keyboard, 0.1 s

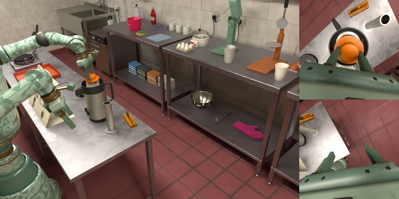R -358 560 804, 30 94 13, 37 1 -93, 88. L -398 622 1337, 18 98 -4, -24 1 -97, 50. Base. Camera 925, -3 52 85, 100 6 0

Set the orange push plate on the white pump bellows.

L> a1 f1 x5
